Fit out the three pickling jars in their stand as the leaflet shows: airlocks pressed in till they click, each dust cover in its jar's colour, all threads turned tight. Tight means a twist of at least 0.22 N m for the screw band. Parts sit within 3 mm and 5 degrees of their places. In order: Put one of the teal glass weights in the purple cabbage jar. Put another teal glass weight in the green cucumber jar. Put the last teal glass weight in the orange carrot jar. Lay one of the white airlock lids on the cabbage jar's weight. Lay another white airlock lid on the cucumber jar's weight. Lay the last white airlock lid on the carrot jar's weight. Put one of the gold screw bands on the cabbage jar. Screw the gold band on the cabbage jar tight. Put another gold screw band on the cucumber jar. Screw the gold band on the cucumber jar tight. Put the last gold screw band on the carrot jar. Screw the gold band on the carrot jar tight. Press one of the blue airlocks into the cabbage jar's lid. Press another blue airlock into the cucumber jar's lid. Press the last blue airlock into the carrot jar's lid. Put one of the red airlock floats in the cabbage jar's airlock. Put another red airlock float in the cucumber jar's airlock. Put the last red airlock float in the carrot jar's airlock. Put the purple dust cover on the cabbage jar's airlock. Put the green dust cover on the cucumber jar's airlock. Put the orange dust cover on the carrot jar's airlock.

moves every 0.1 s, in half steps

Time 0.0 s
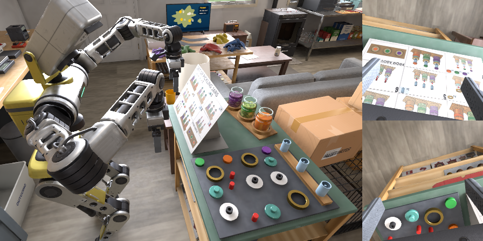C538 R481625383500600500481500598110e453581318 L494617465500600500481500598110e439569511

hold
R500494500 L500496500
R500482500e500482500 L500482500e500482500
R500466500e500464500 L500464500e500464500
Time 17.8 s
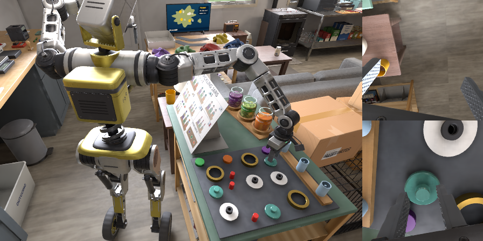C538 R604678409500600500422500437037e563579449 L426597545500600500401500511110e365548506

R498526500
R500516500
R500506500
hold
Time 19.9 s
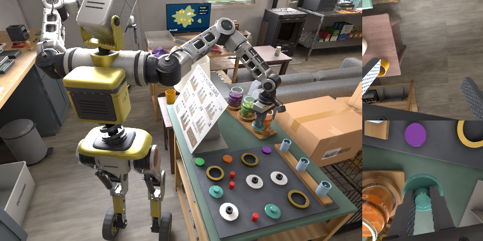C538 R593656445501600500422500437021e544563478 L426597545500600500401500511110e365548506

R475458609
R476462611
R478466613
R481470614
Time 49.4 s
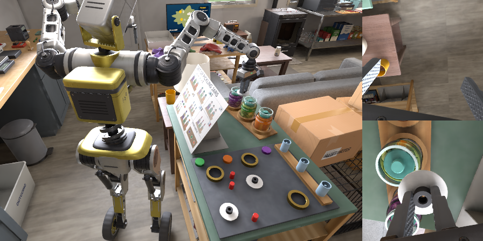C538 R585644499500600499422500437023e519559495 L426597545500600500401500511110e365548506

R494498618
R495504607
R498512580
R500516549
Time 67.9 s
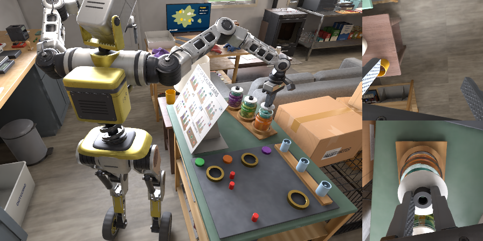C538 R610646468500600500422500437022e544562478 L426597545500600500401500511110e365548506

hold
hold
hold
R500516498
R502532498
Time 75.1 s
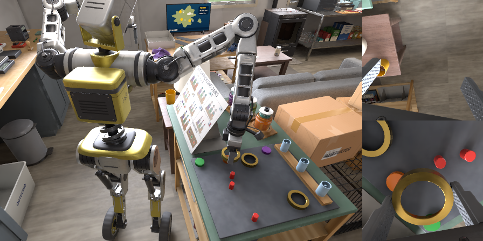C538 R556661401500600500479500402073e557551445 L426597545500600500401500511110e365548506

R587450566500476500500
R587456574502476500500
R582460581502478500500
R575466587500478500500
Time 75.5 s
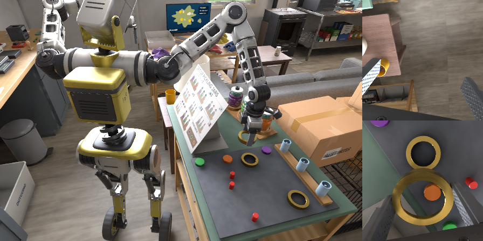C538 R574652417500600500496500400073e548545458 L426596545500600500401500511110e365548506

R568470594500476500500
R563474599502476500500
R556476605502478500500
R549480608500478500500
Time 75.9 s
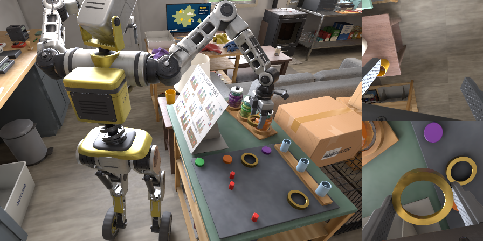C538 R587646438500600500514500401073e542546470 L426596545500600500401500511110e365548506

R539484612500476500500
R532486616502476500500
R524488618502478500500
R516490619500478500500
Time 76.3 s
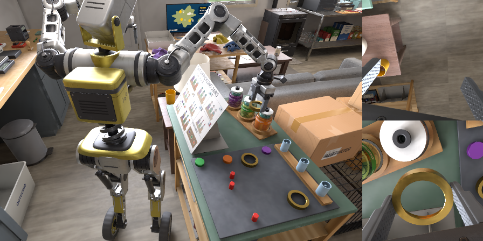C538 R594643463500600500530500405073e536549479 L426596545500600500401500511110e365548506

R507492621500476500500
R498494621502476500500
R492498618502478500500
R486500619500478500500
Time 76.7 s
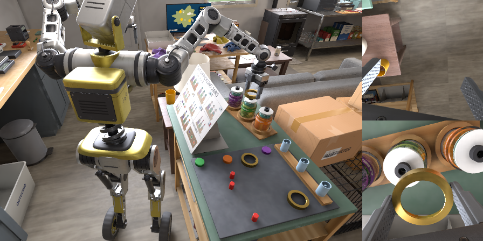C538 R593642486500600500545500410073e530554487 L426596545500600500401500511110e365548506

R478502619500478500500
R473504616502478500500
R469508606502478500500
R468512594502482500500
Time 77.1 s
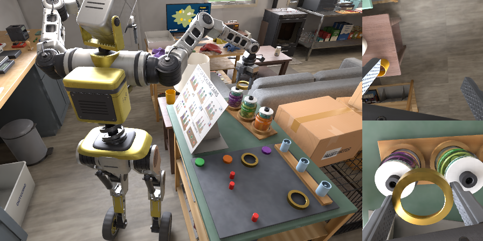C538 R587644513500600500560500420073e524560493 L426596545500600500401500511110e365548506

R473516569500490500500
R482514542500496500500
R492508520
hold
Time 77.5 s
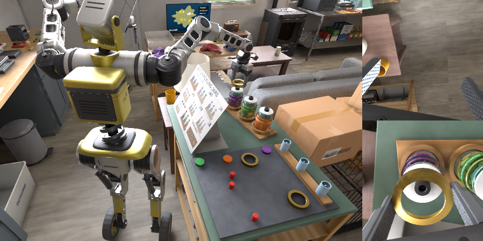C538 R584646521500600500563500422073e522565496 L426597545500600500401500511110e365548506

hold
R500500498
hold
R500502500
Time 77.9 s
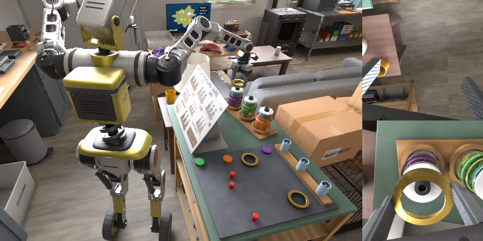C538 R584646521500600500563500422073e522565496 L426597545500600500401500511110e365548506

R500512500
R502520500
R502518500
R500512500
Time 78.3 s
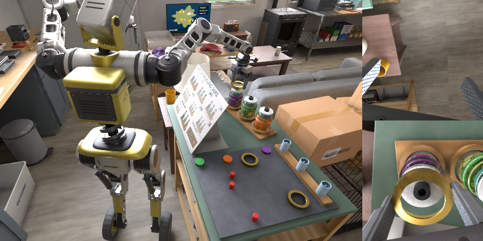C538 R584649521500600500563500422073e522567496 L426597545500600500401500511110e365548506

R500516500
R500524500
R500528500
R500524500
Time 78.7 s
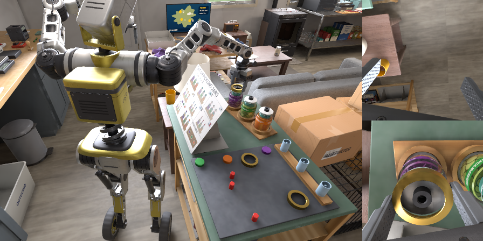C538 R584654521500600500563500422073e523569496 L426597545500600500401500511110e365548506

R500516500
hold
hold
hold
R500504498500518500500
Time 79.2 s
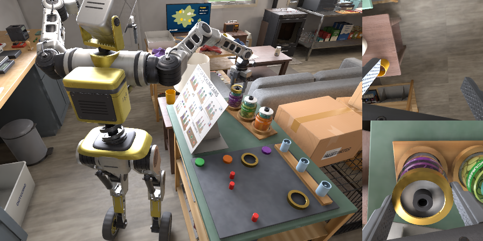C538 R584655521500600500563500422072e523570496 L425596545500600500401500511110e365548506

R500504498500538500500
R500504500500558500500
R500504500500574500500
R500504500500586500500
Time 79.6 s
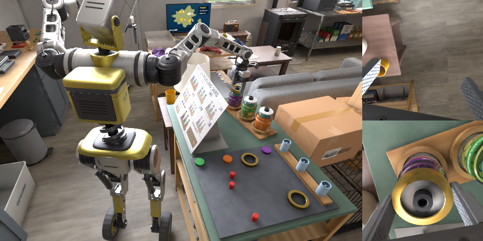C538 R584655521500600500528500404072e522572497 L425597545500600500401500511110e365548506

R500504500500594500500e495508503
R500504500500598500500
R500504500500598500500
R500504500500598500500
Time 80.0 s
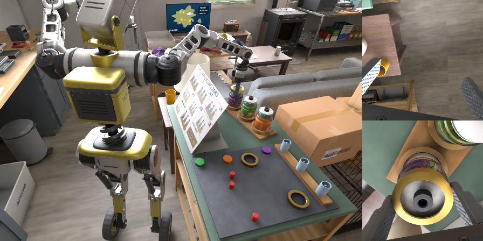C538 R584656521500600500460500408072e521574498 L425596545500600500401500511110e365548506

R500504500500600500500
R500504500502600500500
R500504500502598500500
R500504502500598500500
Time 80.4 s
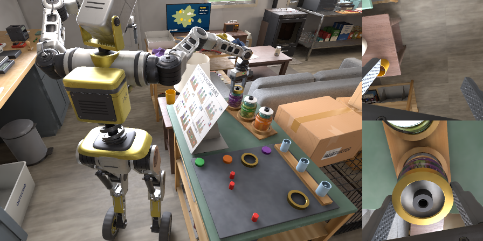C538 R584656521500600500409500458072e520577499 L426597545500600500401500511110e365548506

R500504502500598500500
R500504502500598500500
R500504502500598500500e496506501
R500504500500600500500
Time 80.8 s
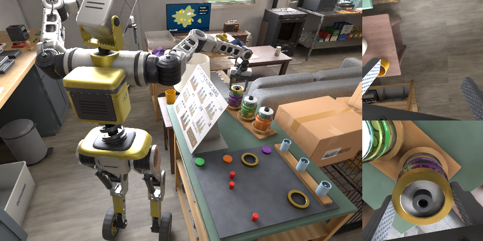C538 R584656521500600500404500528072e519579499 L425596545500600500401500511110e365548506

R500504500500596500500
R500504502500582500500
R500504502500564500500
R502502500500536498500
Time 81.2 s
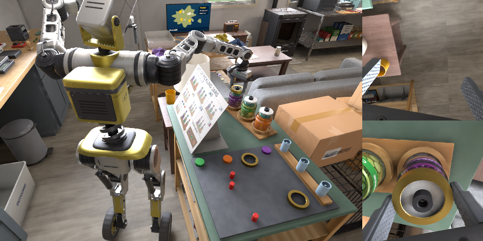C538 R584656521500600500436500577072e519581500 L425596545500600500401500511110e365548506

hold
hold
R502502500500502500514
R502498500
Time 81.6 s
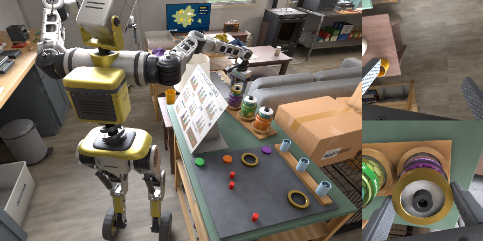C538 R584656521500600500441500580084e518581500 L425596545500600500401500511110e365548506

R500488500
R498478502
R500478500
R500484500500494500468
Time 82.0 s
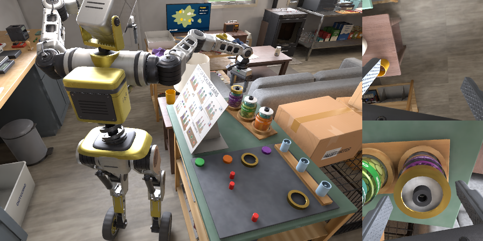C538 R584653521500600500441500581086e518579500 L425596545500600500401500511110e365548506

R500492500500472500500
R500496500500446500500
R500500500500418500500e504488497
R500500500500400500500
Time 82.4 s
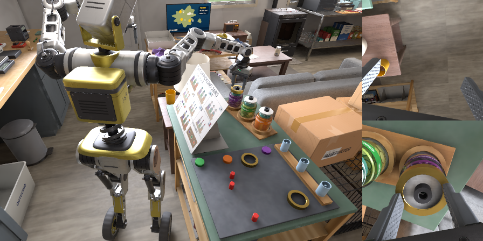C538 R584652521500600500415500553054e518577500 L426596545500600500401500511110e365548506

R500500500500392500500
R498500500500390500500
R498500500500390498500
R498500500500390500500e503484495
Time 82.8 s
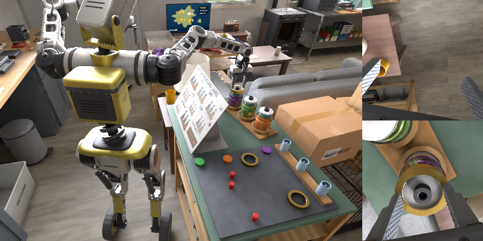C538 R584652521500600500403500476054e519575499 L426597545500600500401500511110e365548507

R500500502500390500500
R500500500500390500500
R500500500500390500500
R500500498500390500500
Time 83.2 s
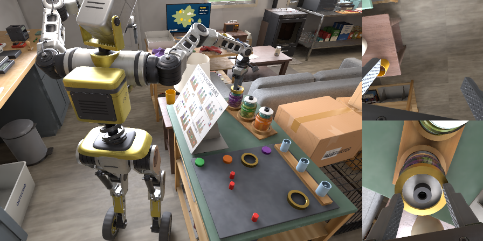C538 R584652521500600500451500413054e520572498 L426596545500600500401500511110e365548506

R500500498500390500500
R500500500500390500500e511482492
R500500500500390500500
R500500500500390500500
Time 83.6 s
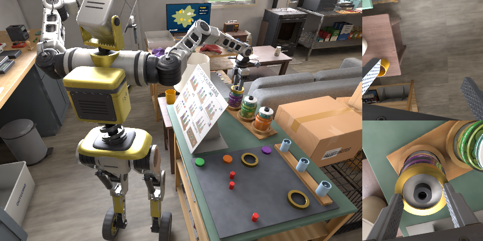C538 R584652521500600500529500404054e522569497 L426596545500600500401500511110e365548506

R502500500500392500500
R500500500500392500500
R500498500500390500500
R500500498500390500500e503492495
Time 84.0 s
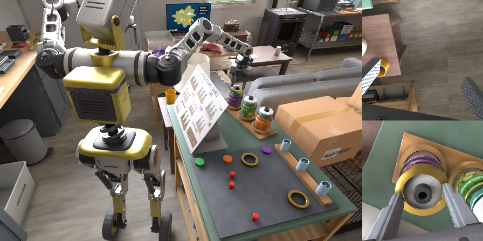C538 R584652521500600500584500446054e524566495 L426597545500600500401500511110e365548506

R500500500500390500500e498502502
R502500500500390500500
R502500500500390500500e500504502
R502500500500390500500
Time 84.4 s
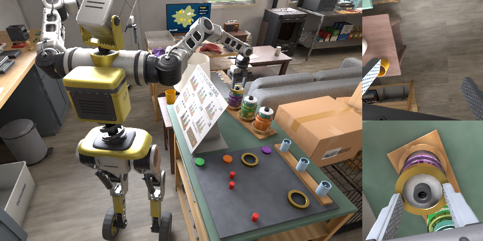C538 R584652521500600500594500534054e524566495 L426597545500600500401500511110e365548507

R498500502500390500500e498500500
R500500500500390500500
R500500500500390500500
R500500500500398500500
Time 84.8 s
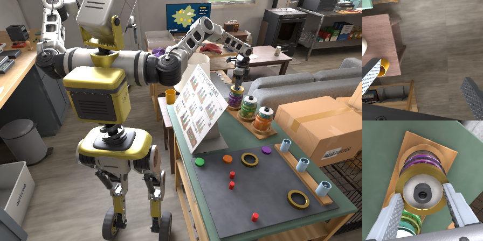C538 R584652521500600500540500592054e525565494 L426597545500600500401500511110e365548506

R500504500500436500500
R500510500500476500500
R498520500
R498526500500504500500
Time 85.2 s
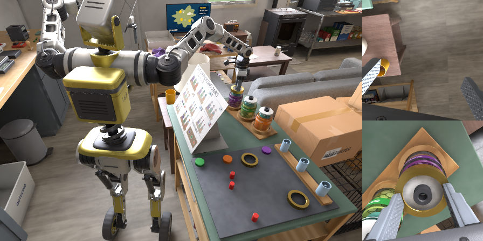C538 R584652521501600500512500599055e526564493 L425596545500600500401500511110e365548506

R500528500500524502500
R500528500500550502500
R500530500500578502500e483536518
R500530500500598502500e478544521
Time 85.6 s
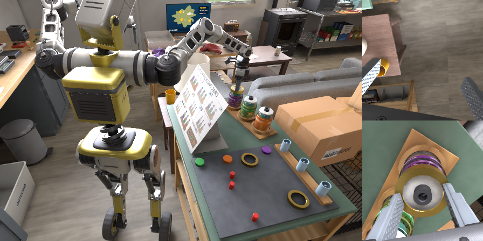C538 R584653521501600500543500590055e525567495 L425596545500600500401500511110e365548506

R500530500500606502500e484534513
R500530500500608500500
R500530500500608500500
R500530500500610500500
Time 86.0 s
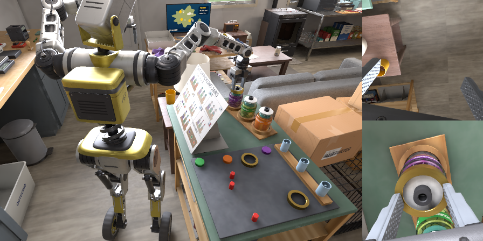C538 R584653521500600500594500535055e522571497 L425596545500600500401500511110e365548507

R500530500500610500500
R500530500500608500500
R500530500500608500500
R500530500500610500500
